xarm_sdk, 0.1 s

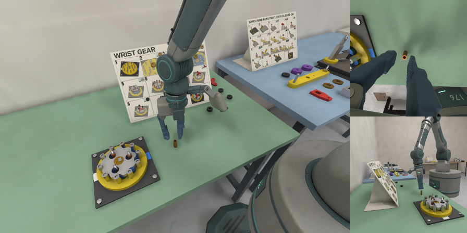R 455 135 64, -9 7 -99, -55 -84 -1, 30. Camera 175 368 499, 57 -45 -69, -65 -76 -4
arm.set_servo_cartesian([454.9, 135.5, 63.6, -179.5, 6.8, -33.2])
arm.set_gripper_position(285)

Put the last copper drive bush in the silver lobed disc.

arm.set_servo_cartesian([455.3, 137.6, 61.1, -179.8, 0.3, -23.2])
